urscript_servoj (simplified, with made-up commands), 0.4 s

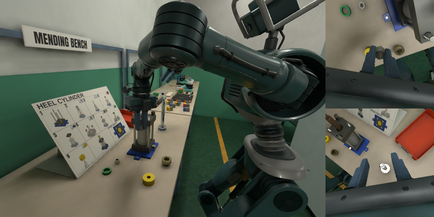R joints 103 75 -85 119 -79 63 1, 459 -233 316, 45 45 -77, 71 -70 0, 46. L joints 110 35 -115 101 -76 75 23, 459 151 179, 0 1 -100, -61 -79 -1, 17. Torso joints 406. Base. Camera 255 674 430, 22 -93 -30, -97 -24 5
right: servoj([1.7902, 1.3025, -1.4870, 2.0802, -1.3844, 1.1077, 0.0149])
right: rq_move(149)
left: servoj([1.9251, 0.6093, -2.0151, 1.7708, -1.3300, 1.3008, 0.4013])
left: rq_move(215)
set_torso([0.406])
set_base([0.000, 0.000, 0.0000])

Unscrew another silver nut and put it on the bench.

right: servoj([1.7914, 1.3018, -1.4863, 2.0792, -1.3836, 1.1096, 0.0150])
left: servoj([1.7971, 0.6563, -2.1112, 1.8003, -1.4766, 1.1528, 0.1085])
left: rq_move(255)
